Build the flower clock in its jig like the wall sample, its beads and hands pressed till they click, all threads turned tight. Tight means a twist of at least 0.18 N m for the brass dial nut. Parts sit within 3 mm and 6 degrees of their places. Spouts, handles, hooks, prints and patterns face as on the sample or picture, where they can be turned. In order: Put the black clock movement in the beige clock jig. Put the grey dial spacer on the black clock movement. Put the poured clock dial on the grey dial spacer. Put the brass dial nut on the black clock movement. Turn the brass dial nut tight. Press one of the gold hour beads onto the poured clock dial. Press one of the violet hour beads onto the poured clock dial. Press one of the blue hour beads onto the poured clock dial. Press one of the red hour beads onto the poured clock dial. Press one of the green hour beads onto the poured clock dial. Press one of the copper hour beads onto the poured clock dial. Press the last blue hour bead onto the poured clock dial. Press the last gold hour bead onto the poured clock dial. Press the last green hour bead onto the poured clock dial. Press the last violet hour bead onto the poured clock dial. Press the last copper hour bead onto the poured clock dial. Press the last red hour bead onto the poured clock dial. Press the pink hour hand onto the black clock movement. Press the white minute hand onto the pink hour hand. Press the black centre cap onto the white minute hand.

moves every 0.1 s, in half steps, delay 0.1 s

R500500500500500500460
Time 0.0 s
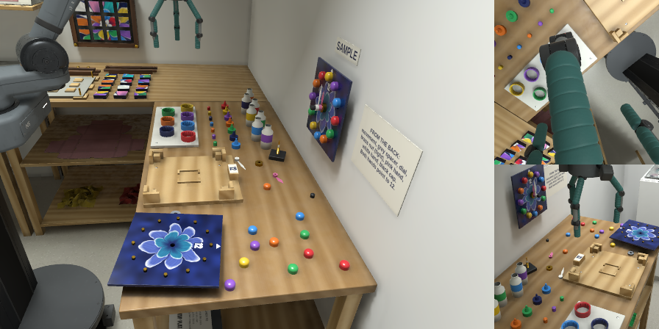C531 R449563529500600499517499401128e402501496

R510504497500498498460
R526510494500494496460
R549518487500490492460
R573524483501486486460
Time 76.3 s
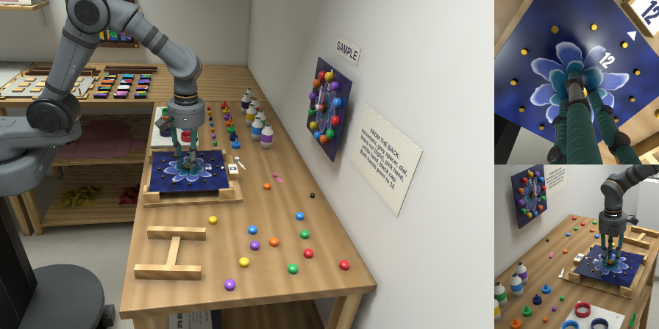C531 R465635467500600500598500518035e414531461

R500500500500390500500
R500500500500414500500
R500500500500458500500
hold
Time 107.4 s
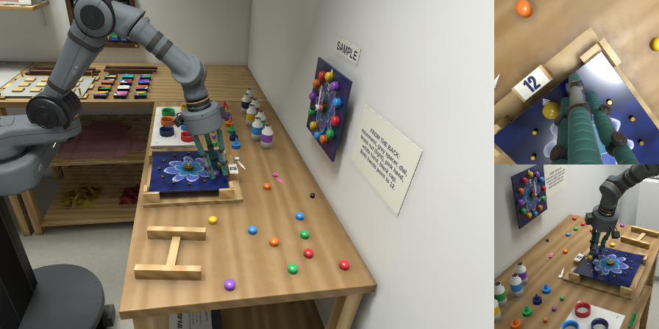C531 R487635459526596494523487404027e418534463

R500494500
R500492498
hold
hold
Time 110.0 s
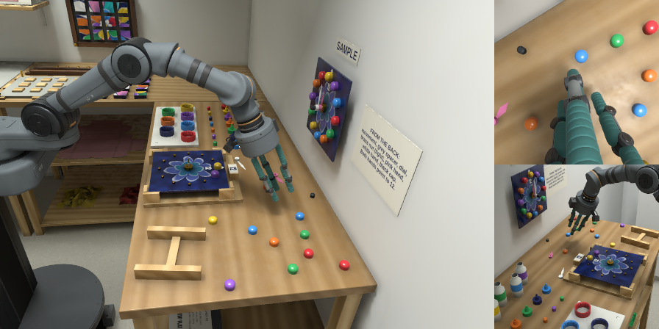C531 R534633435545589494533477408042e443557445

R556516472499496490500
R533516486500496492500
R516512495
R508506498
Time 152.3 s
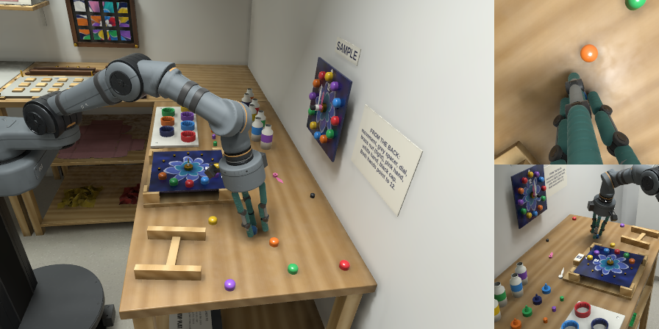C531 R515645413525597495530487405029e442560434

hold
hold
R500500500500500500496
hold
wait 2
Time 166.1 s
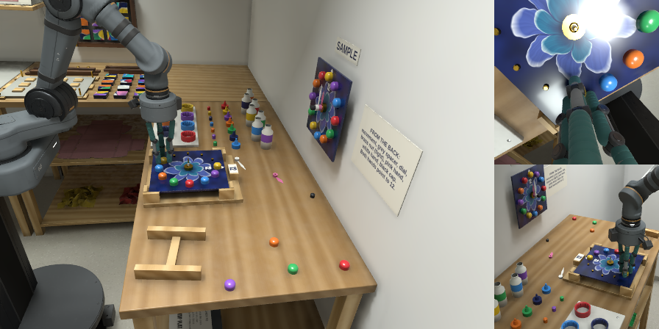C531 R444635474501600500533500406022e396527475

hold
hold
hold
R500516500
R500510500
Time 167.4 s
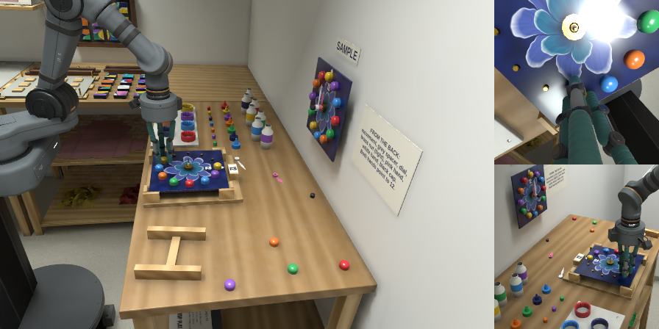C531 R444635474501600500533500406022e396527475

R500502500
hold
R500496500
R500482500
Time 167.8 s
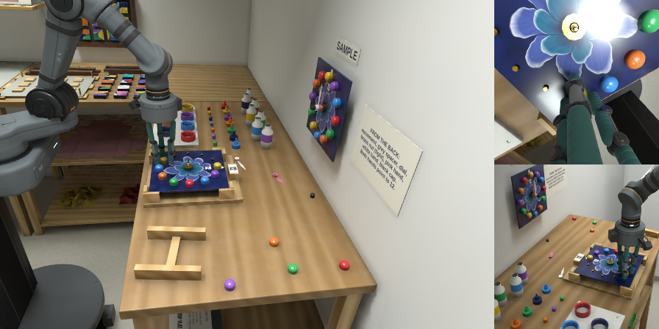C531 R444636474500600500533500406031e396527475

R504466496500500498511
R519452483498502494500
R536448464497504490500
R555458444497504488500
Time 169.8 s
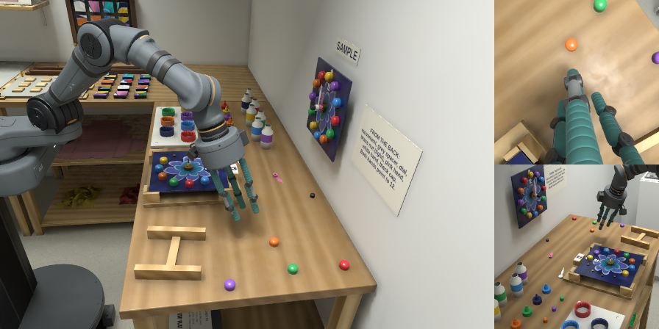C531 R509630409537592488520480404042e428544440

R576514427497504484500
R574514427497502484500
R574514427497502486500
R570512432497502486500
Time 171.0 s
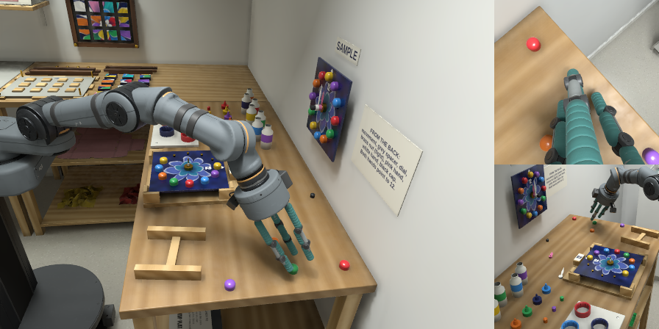C531 R536637382551584482512473405042e445571418

hold
R502514502
R502528504
R502534504
R502526502
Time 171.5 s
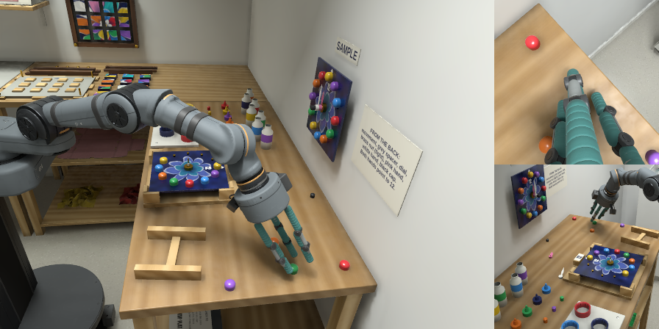C531 R536640382551584482512473405042e445572419

R502514500
R500506500
R500502500
hold
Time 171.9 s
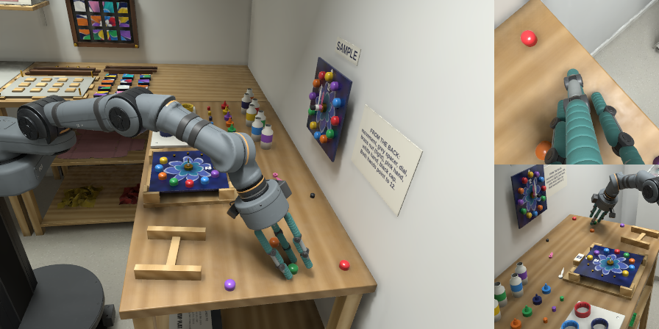C531 R537644382551584482512473405042e445574419

hold
R500500500500500500484
hold
hold
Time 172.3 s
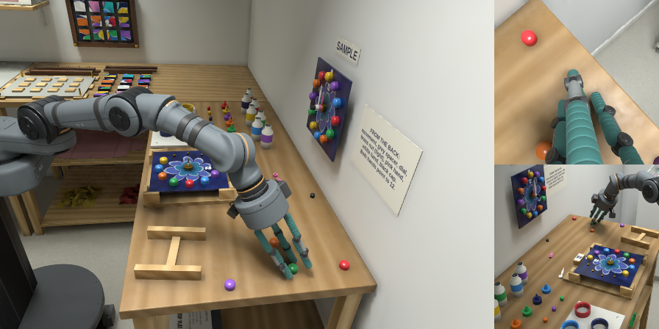C531 R537644382551584483512473405037e445574419

hold
hold
hold
R500500500500500500497
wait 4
R500484500500500500490
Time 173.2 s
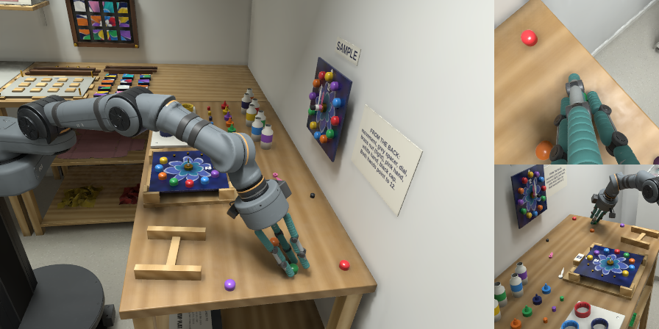C531 R537644383551584483512473405029e445574419

R496466504500500500490
R480458525500498498490
R459464551
R442470570500498502500e456424569
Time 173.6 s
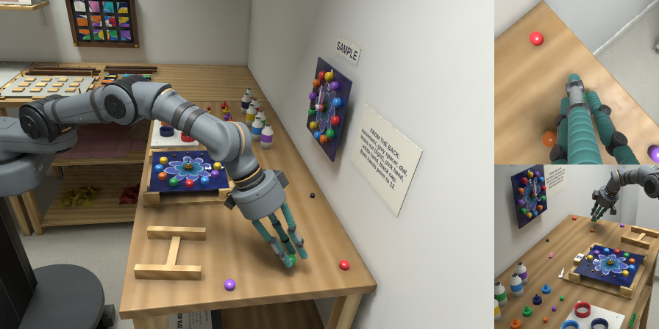C531 R534638386553583483513473405028e443568421

R435478578500496504500
R431484580500496502500
R431486580500496502500
R431484582
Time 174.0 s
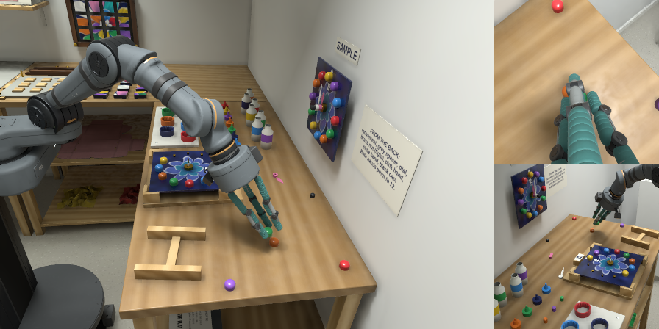C531 R520633402553583485515472405028e433552435

R433484580500496504500
R435484580
R435482580500496502500
R433482582500496502500
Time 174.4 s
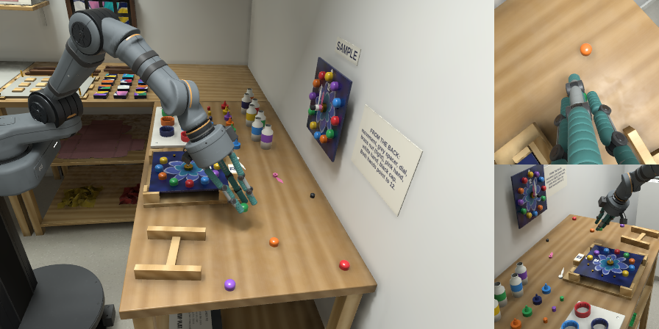C531 R506629420553583486518472406028e420540449

R433484580500496502500
R433484580500496502500
R433484580500496502500
R433484580502496504500
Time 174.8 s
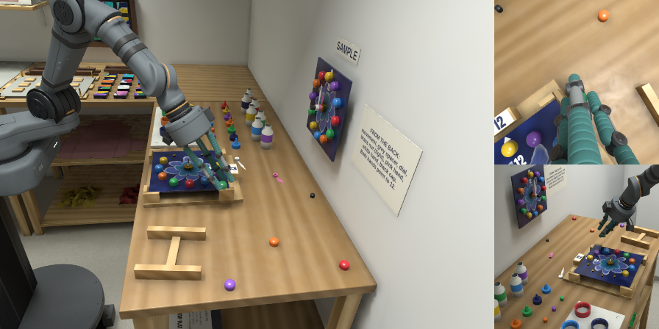C531 R491625437554583487521472406028e406532461

R435484580
R435486580500496502500
R433490582
R433494582500496502500
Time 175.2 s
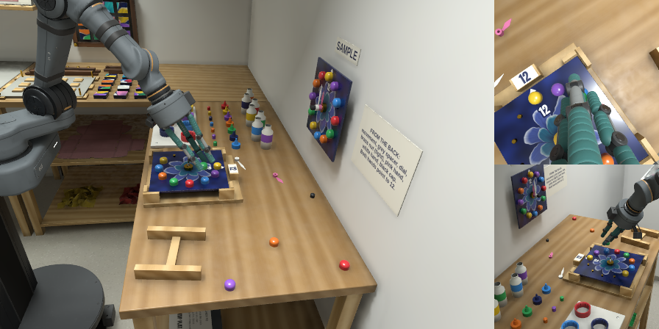C531 R476622454554583489524472407028e392527472

R433496582500496502500
R433502580500496502500
R433506580500496502500
R440518574
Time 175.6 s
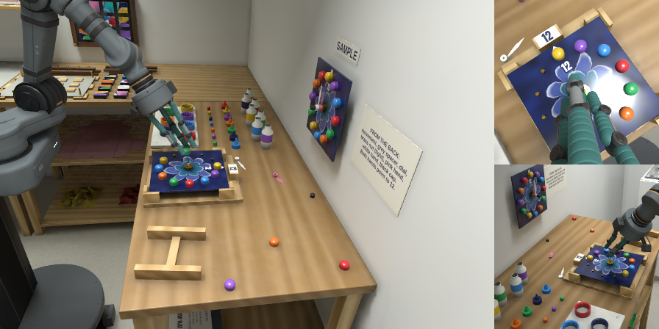C531 R461622472554584491526473408028e376525482

R450530563500498500500
R466532540500498500500
R483524521
R495516508
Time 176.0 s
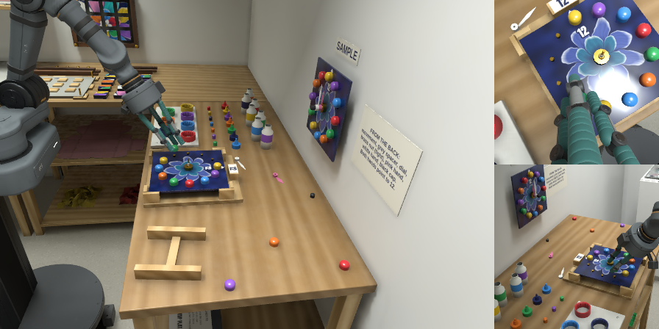C531 R452627483554584492528472408028e368526487

hold
R500502500
hold
hold
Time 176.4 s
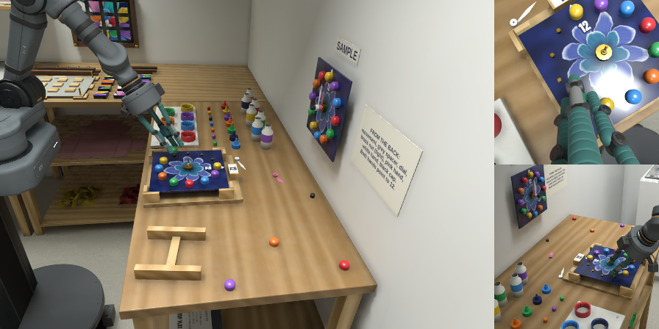C531 R452629483554584492528473408028e368528488

hold
R498510502
R498520504
R498520502
R498514500
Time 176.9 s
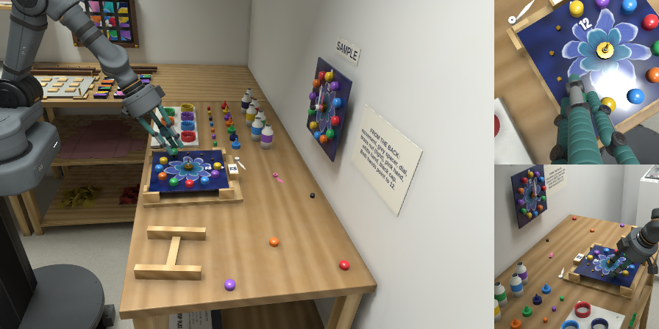C531 R451631484554584492528473408028e368529488

hold
R500504500
hold
hold
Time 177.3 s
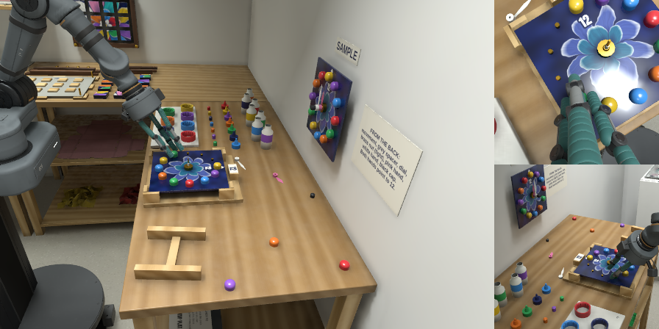C531 R451633484554584492528473408028e369530488

R500506500
R500512500
R500514500
R498520500
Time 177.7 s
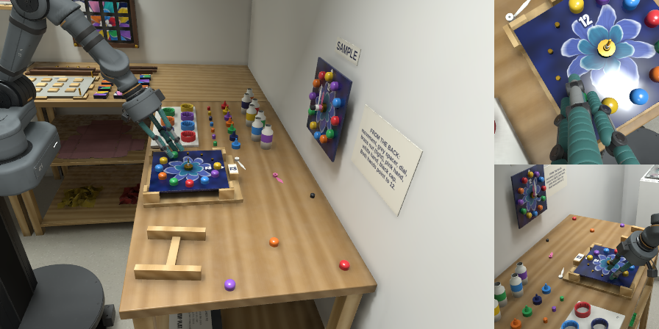C531 R451633484555583492528472408028e369531488

R498524500
R500524500
hold
hold
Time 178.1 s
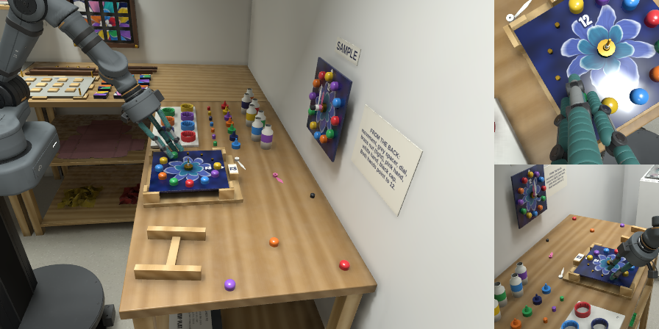C531 R451633484556583492528472408028e368532487

R500518500
R500510500
R500502500
R500496500
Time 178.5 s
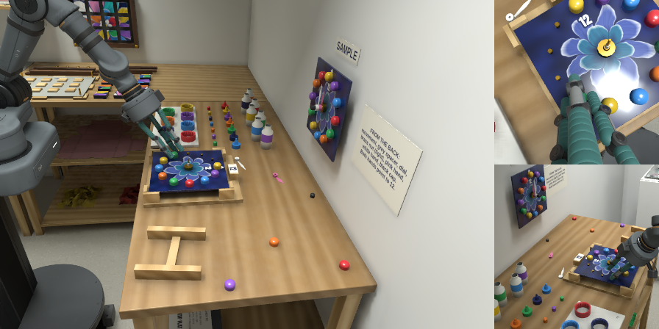C531 R451633484555583491528472408028e368532488

R500494500
hold
hold
hold
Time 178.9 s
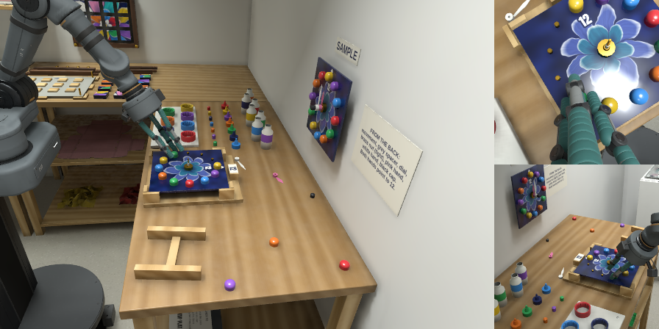C531 R451633483554584492528473408028e369531488

R498502500
R498504502500500500510
R498504500500500500509
hold
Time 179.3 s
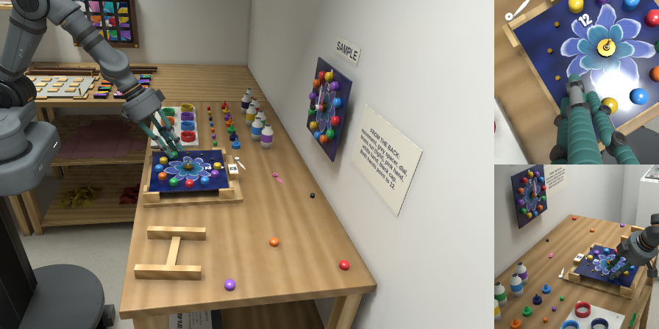C531 R451633484554584492528473408030e369531488

R500500500
R500498500
R500482500
R502464494500502502505
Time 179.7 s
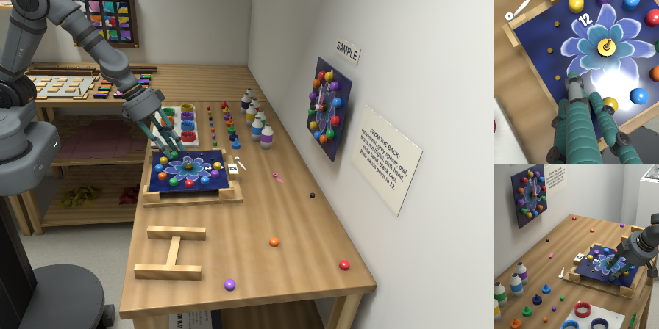C531 R451633484554584492528473408037e369531488

R514456469500504506500
R526456442502506508500
R537468418504506508500e530488464
R540480405504506508500e542498461
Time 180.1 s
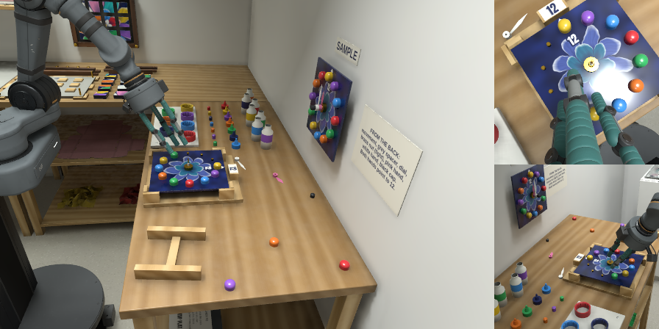C531 R454624477551585490526474407042e370524485

R542492403502506506500e555502456
R546500399502508506500
R544508397502508508500
R544510399502506506500
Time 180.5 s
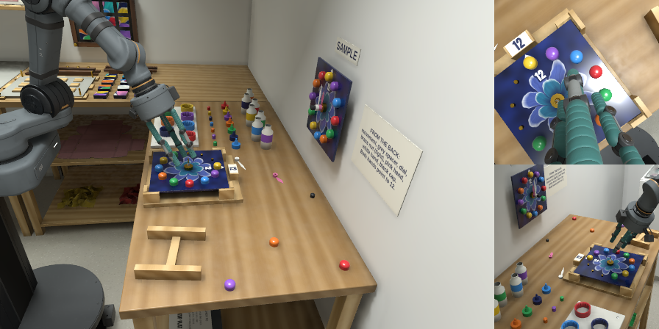C531 R464622454545589490522478405042e381525476

R542514399502506506500
R542514399500508506500
R544514401500508506500
R544514401502506506500
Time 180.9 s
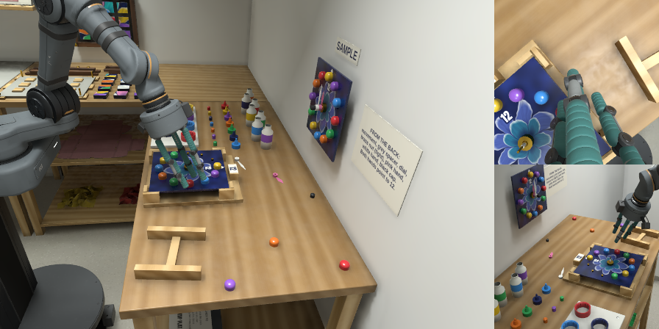C531 R474625432540591489518480404042e396528463

R542514399502506506500
R542514399502508506500
R542514403502508506500
R544516401500506504500
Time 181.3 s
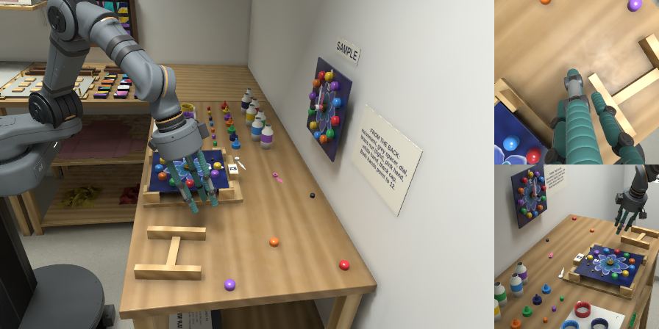C531 R483628411533594489514483402042e410533448

R544516399500506504500
R544514399502508504500
R544514401502508506500
R544514401502508506500
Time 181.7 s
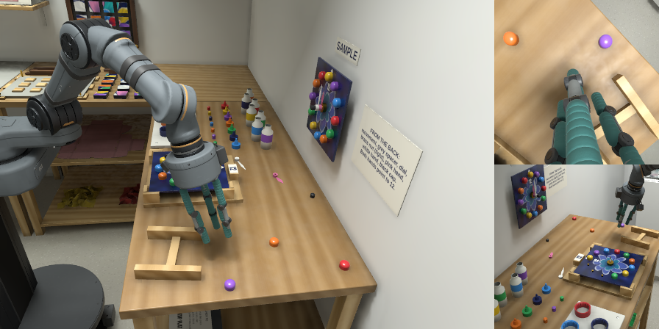C531 R492631389528595489509486401042e423543431

R542516407502506504500
R537516416500506502500
R526518442
R516522471
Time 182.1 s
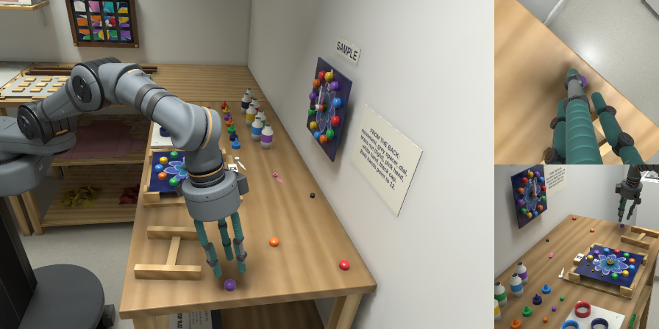C531 R500635370522597489505487401042e434557412

R507516492500500498500
hold
R502500498
hold
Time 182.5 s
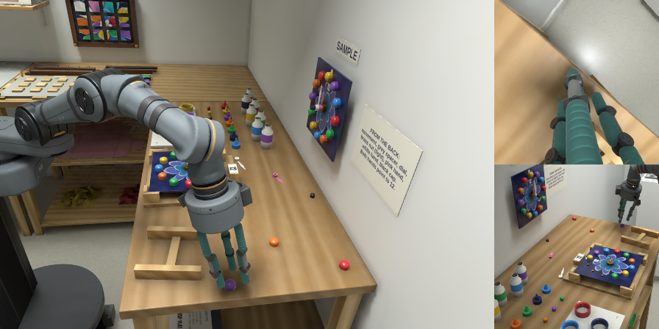C531 R502638368523597489505488401042e436561409

hold
R502514502
R504528504
R504534504
R502528502
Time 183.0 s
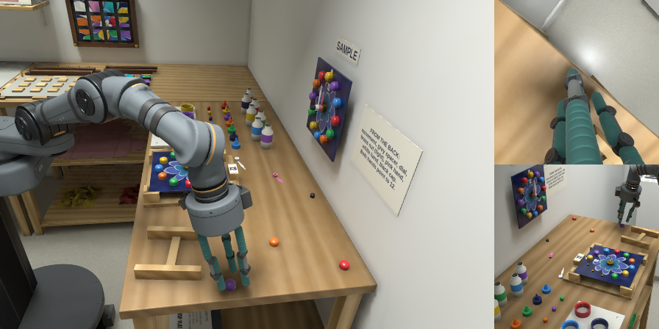C531 R502640369523597489505487401042e436562409

R502516500
hold
hold
R500500500500500500485
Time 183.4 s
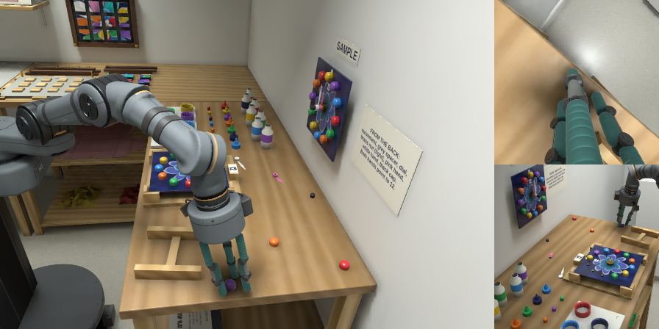C531 R503645369523597489505487401042e437564409

hold
R500502500
hold
hold
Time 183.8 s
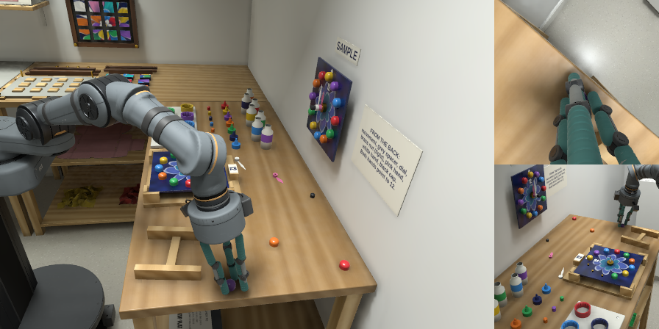C531 R503645369523597489505487401029e437564409

R500500500500500500497
hold
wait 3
R500480500500500500490
R498460504500500500490
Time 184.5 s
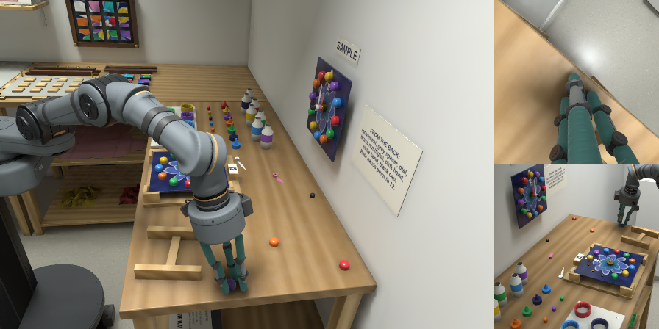C531 R503645369523597489505487401028e437564409

R492446525500500500490
R483446551e481454549
R475460580
R468478598
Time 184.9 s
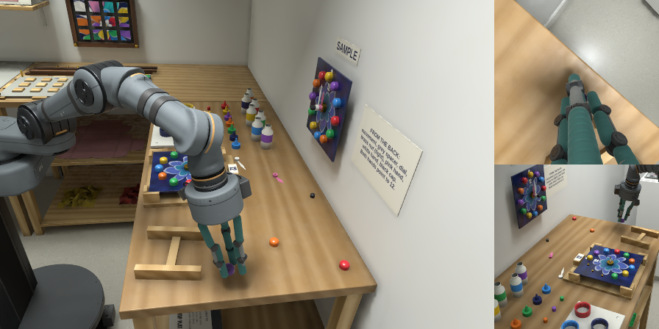C531 R501635374524596489505487401028e434557414

R464486604
R462486605
R465486606
R465486606
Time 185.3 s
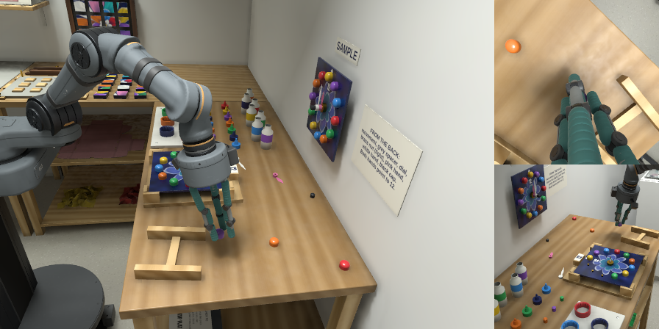C531 R494631395524596488505487401027e426545432

R465486606
R464486604
R466486604
R466486604
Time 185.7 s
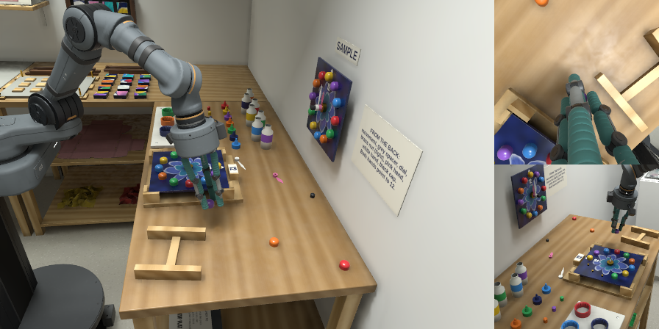C531 R486628418524596488505487401027e417537449

R465486606
R464486604
R466486604
R466486604
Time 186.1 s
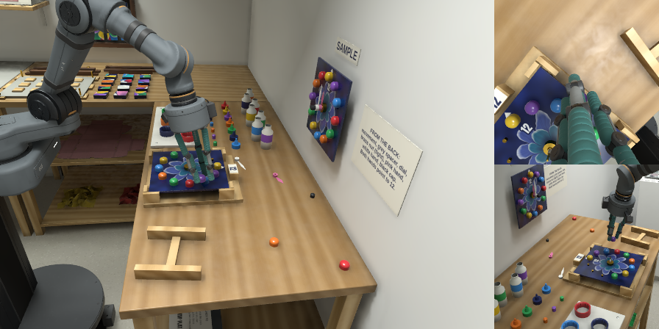C531 R478624441524596488505487401027e408532463

R467490606
R467494606
R464498604
R466504604
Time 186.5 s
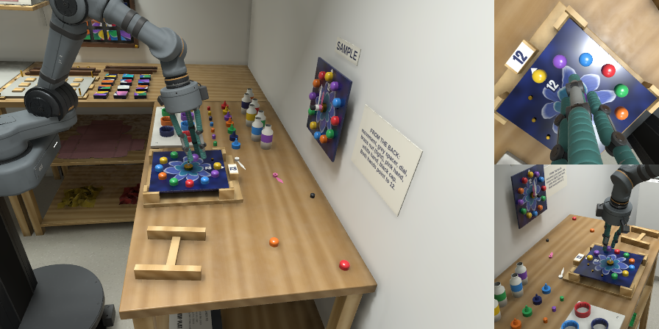C531 R471622463524596488505487401027e399529475

R468518596
R473530584500500502500e487512545
R481532553
R492526527
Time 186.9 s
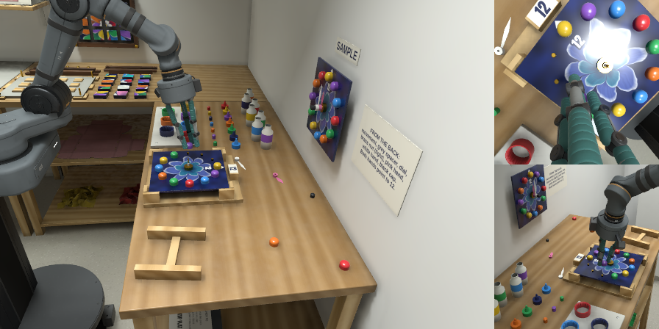C531 R464626484523597488505487401027e394530486

R499516508
R500508502
R498502502
hold
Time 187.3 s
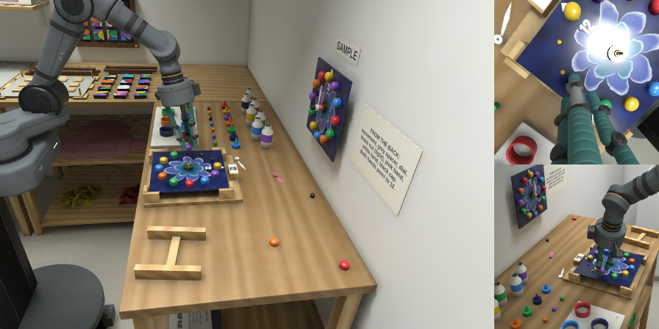C531 R463630487523597488505487401027e394531488

hold
hold
R500510498
R500520496
